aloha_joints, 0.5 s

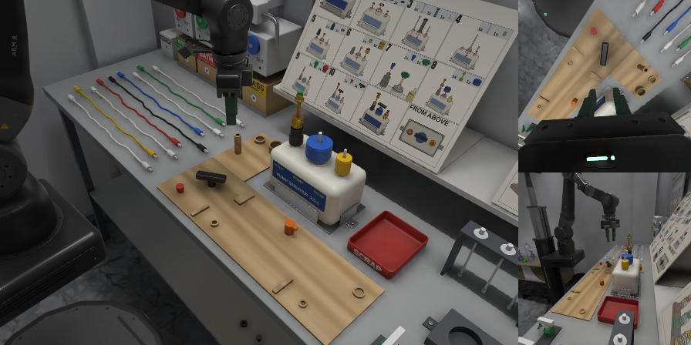R joints 13 29 88 0 62 35, 498 -172 996, 0 0 -100, 74 67 0, 31. Torso joints 451. Base. Camera -50 -762 1510, 56 52 -65, 69 -73 1
[0.233, 0.514, 1.534, -0.005, 1.091, 0.607, 0.28, 0.451, 0.000, 0.000, 0.000]

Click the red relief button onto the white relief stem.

[0.129, 0.470, 1.874, -0.003, 0.800, 0.536, 0.31, 0.451, 0.000, 0.000, 0.000]
